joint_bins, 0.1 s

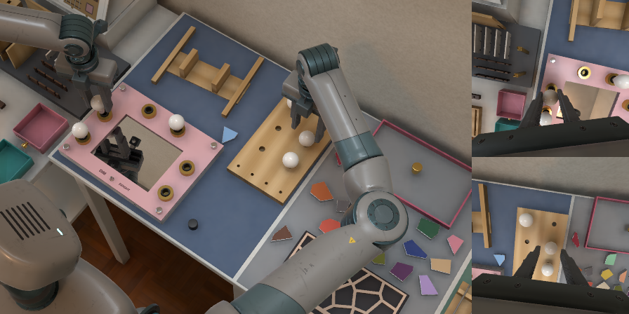R joints 83 25 -78 77 82 -97 56, 711 -148 871, 0 0 -100, -8 -100 0, 52. L joints 115 54 -125 118 96 -71 74, 526 316 866, 0 0 -100, 27 -96 0, 37. Torso joints 619. Base. Camera -43 -430 2226, 40 25 -88, 51 -86 -2

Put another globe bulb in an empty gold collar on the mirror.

128 128 128 128 128 128 128 104 128 128 128 128 128 128 128 65 128 128 128 128
